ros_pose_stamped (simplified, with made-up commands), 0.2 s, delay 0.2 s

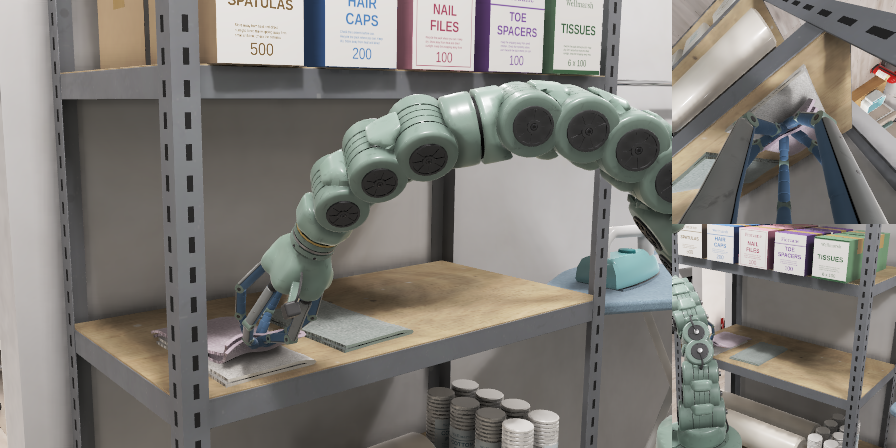R 531 422 993, 62 3 -79, 79 -3 61, 8, tips 0 0 190, 7 -2 192, 9 12 192, -9 12 192, -9 -3 191. Camera -379 970 1329, 79 -59 -16, -60 -80 0
pose: {position: {x: 0.5306, y: 0.4221, z: 0.9930}, orientation: {x: 0.675, y: 0.663, z: 0.242, w: 0.218}}
gripper: {position: 0.0075}
thumb: {thumb_x: 0.0000, thumb_y: -0.0002, thumb_z: 0.1905}
index: {index_x: 0.0069, index_y: -0.0022, index_z: 0.1918}
middle: {middle_x: 0.0089, middle_y: 0.0123, middle_z: 0.1915}
ring: {ring_x: -0.0085, ring_y: 0.0117, ring_z: 0.1920}
little: {little_x: -0.0086, little_y: -0.0028, little_z: 0.1912}

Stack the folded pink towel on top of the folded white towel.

pose: {position: {x: 0.5289, y: 0.4222, z: 0.9984}, orientation: {x: 0.675, y: 0.663, z: 0.242, w: 0.217}}
gripper: {position: 0.0040}
thumb: {thumb_x: 0.0000, thumb_y: -0.0188, thumb_z: 0.1894}
index: {index_x: 0.0150, index_y: -0.0048, index_z: 0.1878}
middle: {middle_x: 0.0104, middle_y: 0.0143, middle_z: 0.1875}
ring: {ring_x: -0.0101, ring_y: 0.0138, ring_z: 0.1875}
little: {little_x: -0.0162, little_y: -0.0053, little_z: 0.1877}
